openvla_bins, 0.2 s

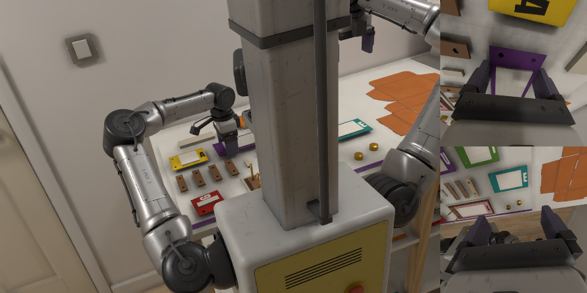R 366 -266 1078, 16 83 53, 94 -29 17, 94. L 26 -7 1240, 16 83 53, -29 -47 83, 79. Base. Camera 684, -16 -83 -53

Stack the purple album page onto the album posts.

128 128 128 128 128 128 255 127 123 125 128 128 128 193 128 128 128
